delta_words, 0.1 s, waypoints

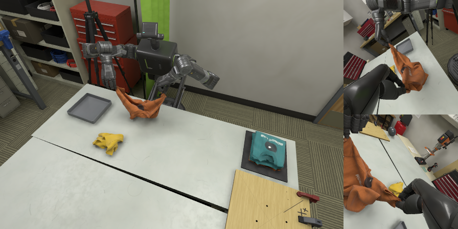R -323 753 922, 0 100 0, 21 0 -98, 0, tips 14 41 125, 19 54 126, 5 48 126, -13 47 122, -27 49 110. L -29 754 887, 0 100 0, 100 0 -8, 0, tips 15 -39 126, 17 -52 126, 6 -45 63, -10 -43 56, -22 -41 51. Base. Camera 1026, 2 73 68, 100 -2 0

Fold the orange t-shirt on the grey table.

R left 1 up 9 away 23 cw 7 open 1t505534483i501480491m501490494r500501500l500500500 L right 34 up 9 near 26 tipaway 0t504465483i507532482m500501501r500500500l501500500 B500500500
